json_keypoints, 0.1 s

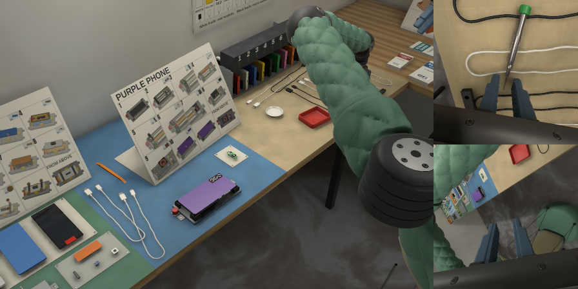R 711 -241 371, -12 70 -70, 13 -69 -71, 22. L 898 -174 25, 0 0 -100, 97 23 0, 20. Base. Camera -392 700 994, 74 -20 -64, -27 -96 0
{"right": {"points": [726.0, -324.5, 455.1, 708.8, -225.8, 385.7, 714.1, -255.2, 355.6]}, "left": {"points": [898.3, -174.6, 144.6, 917.6, -169.7, 24.6, 878.9, -178.6, 24.5]}, "base": [0.0, 0.0, 0.000]}

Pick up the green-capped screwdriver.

{"right": {"points": [726.3, -324.5, 454.8, 709.1, -225.9, 385.5, 714.4, -255.2, 355.3]}, "left": {"points": [898.5, -175.4, 140.6, 918.0, -170.4, 20.6, 879.3, -179.4, 20.6]}, "base": [0.0, -0.1, 0.000]}
